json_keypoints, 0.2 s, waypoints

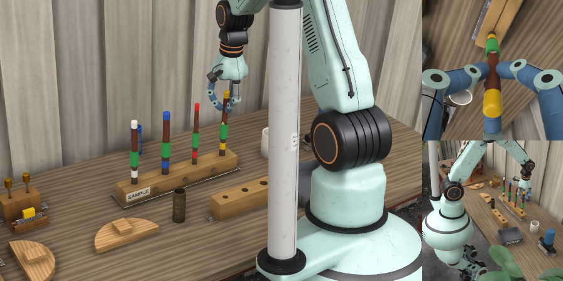R 461 -64 196, 1 2 -100, 100 -8 1, 9, tips 0 -12 146, 11 6 146, -10 6 146. Base. Camera -810 903 1046, 69 -51 -51, -56 -83 5
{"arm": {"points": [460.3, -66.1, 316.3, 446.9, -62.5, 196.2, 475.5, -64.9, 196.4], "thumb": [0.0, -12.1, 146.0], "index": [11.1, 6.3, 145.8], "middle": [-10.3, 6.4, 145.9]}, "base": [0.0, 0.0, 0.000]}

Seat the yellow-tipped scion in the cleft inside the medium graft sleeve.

{"arm": {"points": [460.3, -66.1, 310.2, 451.3, -62.9, 190.2, 471.2, -64.5, 190.3], "thumb": [0.0, 1.7, 138.4], "index": [-7.0, -4.3, 133.2], "middle": [8.3, -3.6, 133.3]}}
